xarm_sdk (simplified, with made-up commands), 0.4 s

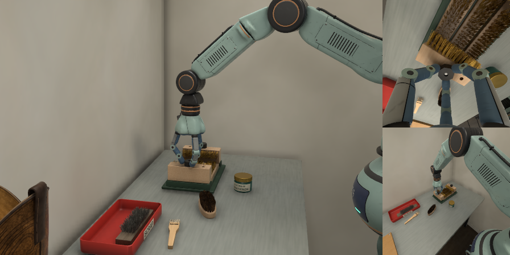R 591 -117 98, 0 1 -100, -100 -3 0, 28, tips 0 -23 146, 18 10 146, -20 11 146. Base. Camera 357 1185 529, 17 -96 -24, -98 -18 1
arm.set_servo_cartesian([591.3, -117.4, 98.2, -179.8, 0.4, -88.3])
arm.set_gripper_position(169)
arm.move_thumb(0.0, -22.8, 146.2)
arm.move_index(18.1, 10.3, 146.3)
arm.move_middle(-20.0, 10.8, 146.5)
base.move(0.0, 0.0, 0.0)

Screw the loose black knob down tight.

arm.set_servo_cartesian([591.3, -116.8, 98.3, -179.8, 0.4, -80.0])
arm.set_gripper_position(224)
arm.move_thumb(0.0, -26.8, 146.3)
arm.move_index(23.2, 12.5, 146.5)
arm.move_middle(-22.7, 13.0, 146.5)
base.move(0.0, 0.1, 0.0)
